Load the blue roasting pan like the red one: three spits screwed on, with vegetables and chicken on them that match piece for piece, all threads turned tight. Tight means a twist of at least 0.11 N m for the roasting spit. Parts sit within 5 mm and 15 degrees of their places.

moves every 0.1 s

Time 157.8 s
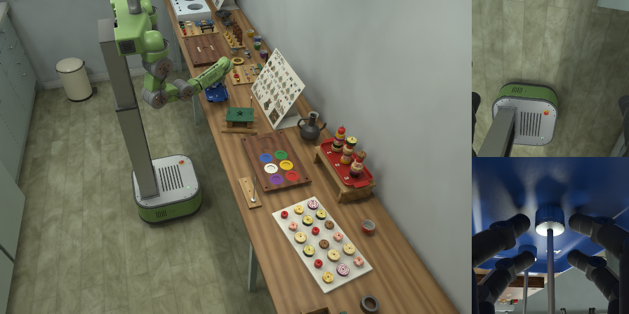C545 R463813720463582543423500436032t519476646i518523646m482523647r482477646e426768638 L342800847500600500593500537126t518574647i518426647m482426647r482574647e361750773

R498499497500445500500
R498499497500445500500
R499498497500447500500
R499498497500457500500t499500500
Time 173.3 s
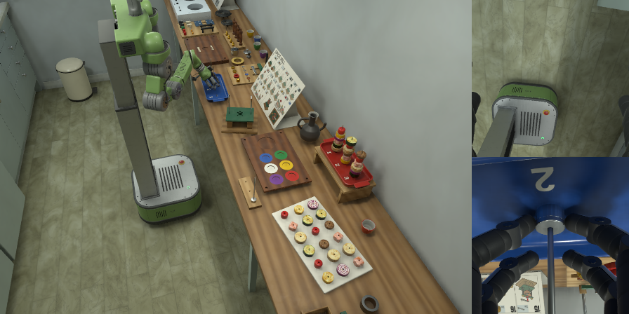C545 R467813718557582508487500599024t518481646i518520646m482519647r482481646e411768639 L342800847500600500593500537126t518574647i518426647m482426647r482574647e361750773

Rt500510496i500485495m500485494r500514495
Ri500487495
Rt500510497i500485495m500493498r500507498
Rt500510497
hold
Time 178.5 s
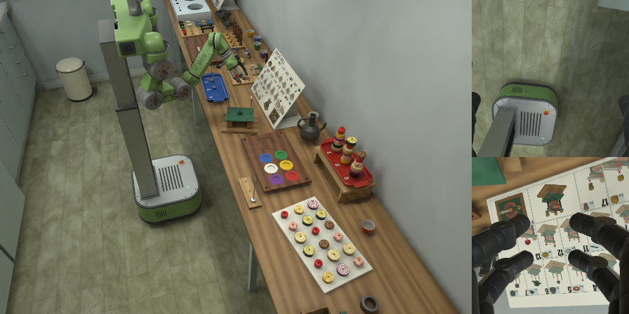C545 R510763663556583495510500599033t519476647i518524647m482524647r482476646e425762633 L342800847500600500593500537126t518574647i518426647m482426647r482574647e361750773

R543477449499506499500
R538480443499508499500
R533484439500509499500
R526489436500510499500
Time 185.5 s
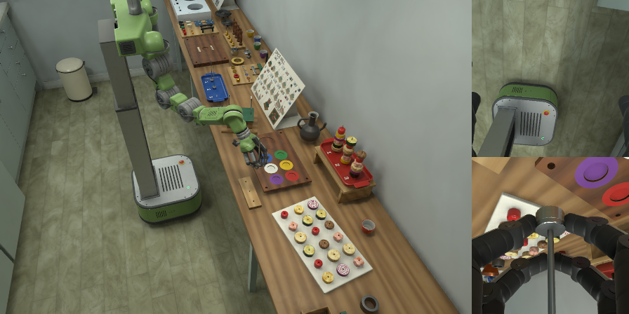C545 R526776514550582470551500586019t518483646i518517646m482506642r482493642e444756581 L342800847500600500593500537126t518574647i518426647m482426647r482574647e361749773

R510465549501482501500r500504499
R509468550501483501500
R508471553501484500500
R507474555501484500500
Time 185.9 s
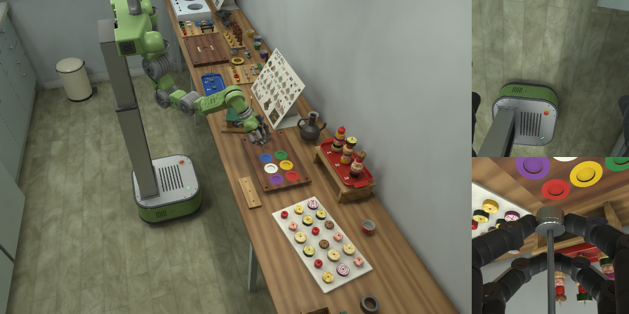C545 R530764534554582482531500595019t518483646i518517646m482506642r482494642e444752587 L342800847500600500593500537126t518574647i518426647m482426647r482574647e361749773

R506477556500484500500
R505480558501485500500
R503483559501486500500
R503486559501486500500
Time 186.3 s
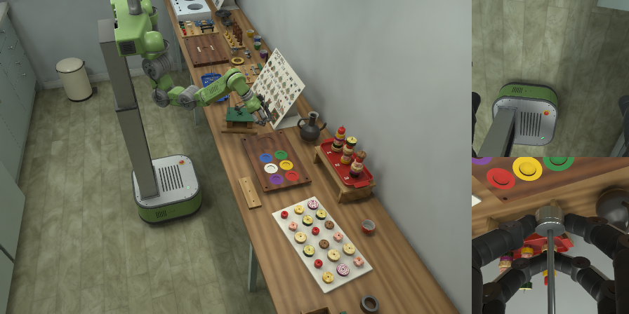C545 R532754563558582495508501600019t518483646i518517646m482506642r482494642e443749595 L342800847500600500593500537126t518574647i518426647m482426647r482574647e361749773

R502489560501487501500
R501491560501487501500
R500494560501488500500
R499496560501489500500
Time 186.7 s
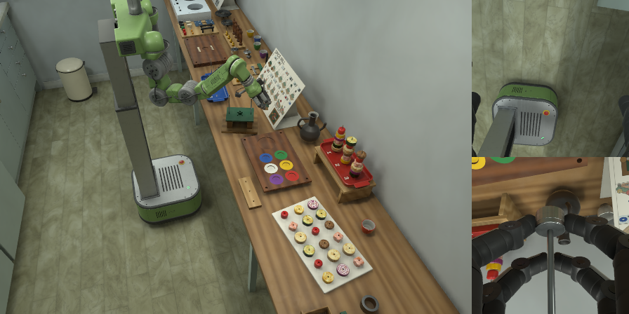C545 R533751589557582505490501600019t518483646i518517646m482506642r482494642e442748604 L342800847500600500593500537126t518574647i518426647m482426647r482574647e361749773

R499498561501489500500
R498500561501488500500
R495502560501486501500
R492505559501484501500
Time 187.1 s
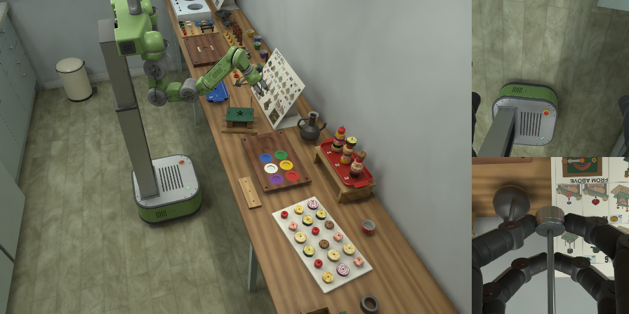C545 R532751616555582516472501596019t518483646i518517646m482506642r482494642e442751613 L342800847500600500593500537126t518574647i518426647m482426647r482574647e361749773

R489507559501482500500
R486510558501479500500
R482514556501476500500
R479517554501474500500
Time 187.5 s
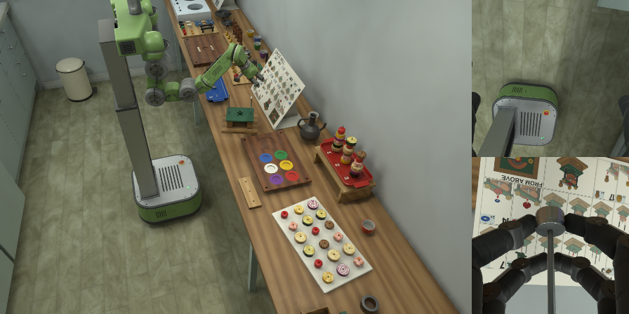C545 R526756642548582532443501582019t518483646i518517646m482506642r482494642e439754619 L342800847500600500593500537126t518574647i518426647m482426647r482574647e361749773

R475521551501471501500
R471524548501468501500
R468527543501465500500
R465530539500464500500
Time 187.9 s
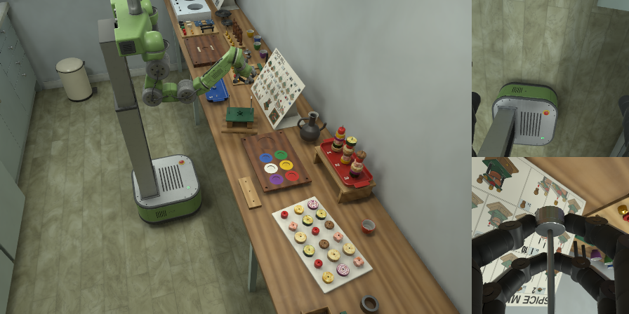C545 R513767664527582550411501546019t518483646i518517646m482506642r482494642e435759622 L342800847500600500593500537126t518574647i518426647m482426647r482574647e361749773

R462533535500462501500
R460535532501461501500
R459536529501461501500
R459536528501461501500
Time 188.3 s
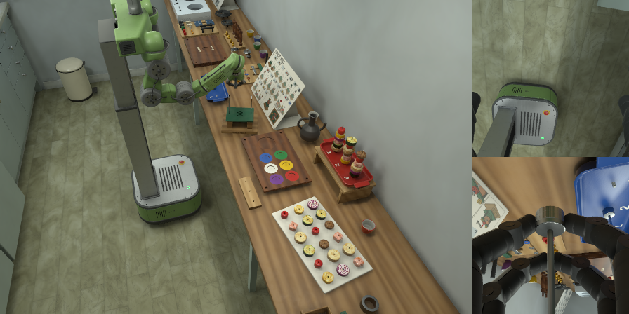C545 R496782678495582557400500491019t518483646i518517646m482506642r482494642e431763625 L342800847500600500593500537126t518574647i518426647m482426647r482574647e361749773

R459537527500460501500
R459536527500461500500
R460534526501463500500
R462532524501466501500
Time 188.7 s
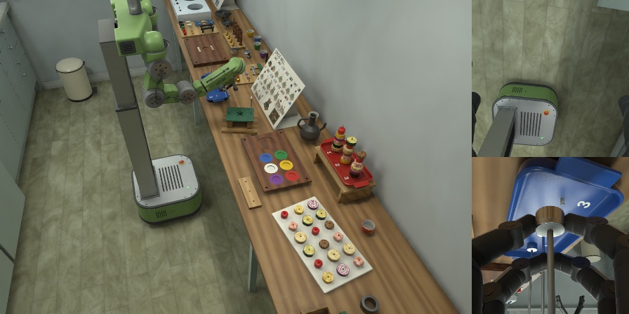C545 R477797690465582545421500438018t518483646i518517646m482506642r482494642e432766630 L342800847500600500593500537126t518574647i518426647m482426647r482574647e361749773

R469526521500477500500e499502512
R476521518500488500500e494506507 Le500498501
R481517513
R485513510t500508497i499487495m500499499r500501499
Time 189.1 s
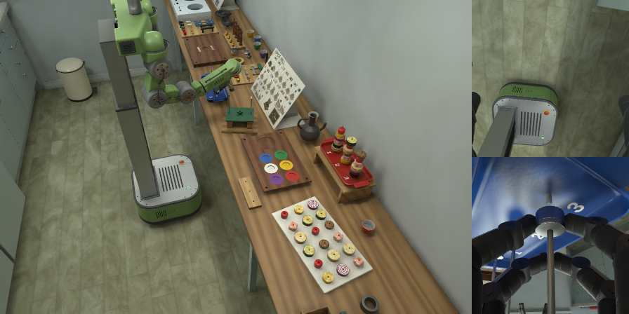C545 R467807698457582538433500426019t518483646i518517646m482506642r482494642e430769634 L342800847500600500593500537126t518574647i518426647m482426647r482574647e361749773

R491506506t500507498i499489496m500501500r500499500
Rt500503499i499494498m500505502r500495502
hold
hold
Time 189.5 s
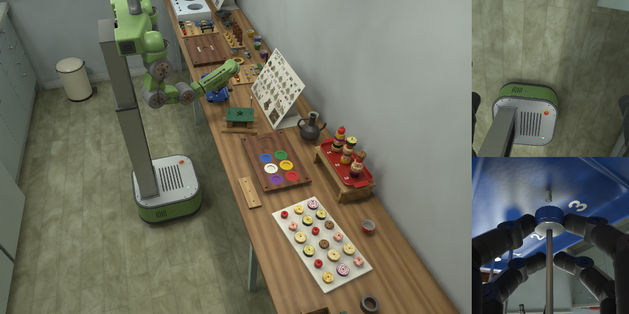C545 R466808699458582538432500426020t518482646i518517646m482511644r482489644e429770634 L342800847500600500593500537126t518574647i518426647m482426647r482574647e361749773

hold
hold
R499499498
hold
hold
R500499499
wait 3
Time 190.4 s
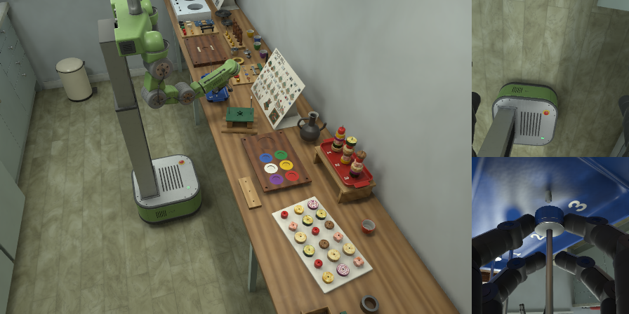C545 R466808699458582539432500426020t518482646i518517646m482511644r482489644e429770634 L342800847500600500593500537126t518574647i518426647m482426647r482574647e361749773

hold
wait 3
R499490498
R499484498
R499496498501499499500
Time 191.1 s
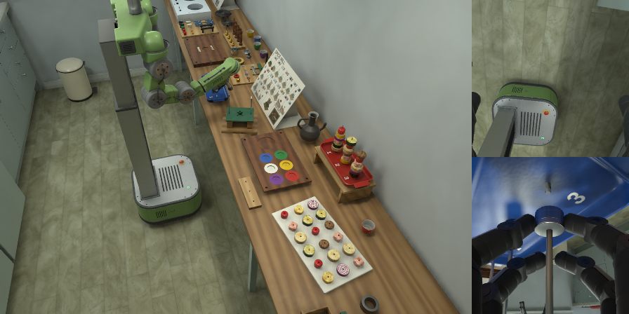C545 R466804699458582539432500426020t518482646i518517646m482511644r482489644e429768634 L342800847500600500593500537126t518574647i518426647m482426647r482574647e361749773

R499511498
R500511499
R500503499
hold
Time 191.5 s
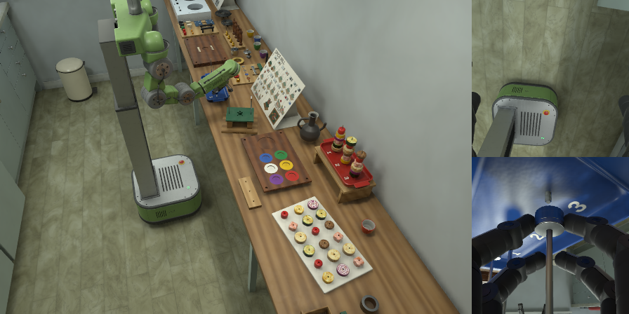C545 R466808699458582539433501426020t518482646i518517646m482511644r482489644e429770633 L342800847500600500593500537126t518574647i518426647m482426647r482574647e361749773

hold
hold
hold
hold
R500491499
